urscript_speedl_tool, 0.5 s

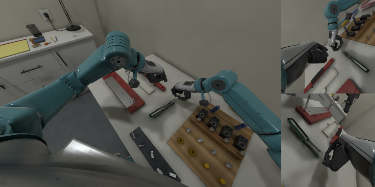R 206 435 296, 0 100 0, -69 0 72, 0, tips 18 35 106, 19 55 108, 7 44 63. L 58 316 283, 9 99 4, -89 10 -45, 0, tips 24 -81 91, 21 -109 123, 7 -43 74. Base. Camera 488, 0 80 60, 100 0 0

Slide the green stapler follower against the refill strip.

speedl(in_tool([-0.046, 0.008, 0.016, 0.01, -0.01, 0.28]), a=5) # right
rq_move(255) # right
set_thumb([0.000, 0.000, 0.000]) # right
set_index([0.000, 0.000, 0.000]) # right
set_middle([0.000, 0.000, 0.000]) # right
speedl(in_tool([0.085, -0.068, 0.183, 0.01, -0.02, -0.25]), a=5) # left
rq_move(255) # left
set_thumb([0.000, 0.000, 0.000]) # left
set_index([0.000, 0.000, 0.000]) # left
set_middle([0.000, 0.000, 0.000]) # left
set_base([0.000, 0.000, 0.000])
